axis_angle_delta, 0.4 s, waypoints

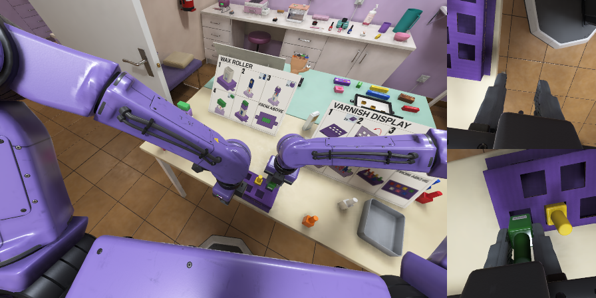R 380 -151 887, 0 0 -100, 40 92 0, 27. L 289 13 951, -1 0 -100, -92 40 1, 36. Base. Head 7 55. Camera 122 8 1437, 57 7 -82, 12 -99 0

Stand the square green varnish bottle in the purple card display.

right position: -0.1 0.0 -0.6; rotation: -0.28 -0.53 -0.80 0.1; gripper: 1.8
left position: 0.0 0.0 0.0; rotation: 0.43 -0.53 -0.73 0.1
base: 0.0 0.0 0.0
